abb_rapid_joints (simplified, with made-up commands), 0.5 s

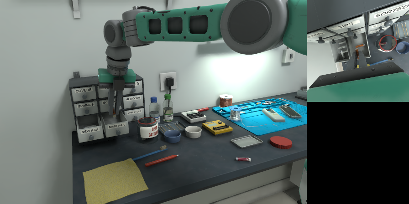R joints -72 69 -1 29 1 66 26, 299 713 151, 10 27 -96, 71 -69 -12, 9. Torso joints 502. Camera -270 285 407, 85 42 -32, 42 -90 -4
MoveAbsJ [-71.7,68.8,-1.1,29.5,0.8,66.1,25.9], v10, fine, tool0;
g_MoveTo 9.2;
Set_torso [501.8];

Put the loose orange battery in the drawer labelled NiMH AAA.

MoveAbsJ [-71.6,63.6,5.0,36.7,0.5,54.9,26.2], v60, fine, tool0;
g_MoveTo 0.2;
